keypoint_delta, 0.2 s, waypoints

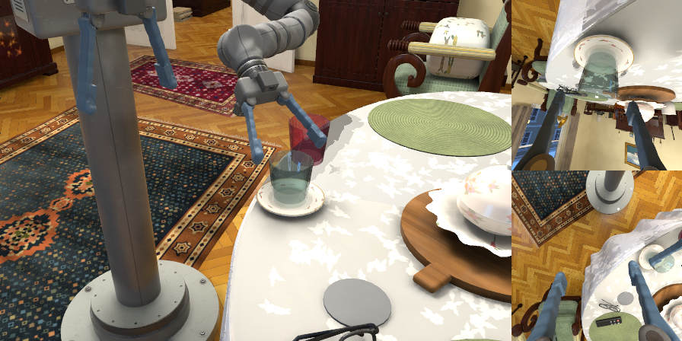R -184 231 636, 0 100 0, 67 0 74, 124. L 64 393 775, 39 58 -72, 88 0 48, 124. Camera 1271, 0 50 87, 100 0 0

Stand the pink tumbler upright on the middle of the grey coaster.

R500500500 L506450542501500501502500499
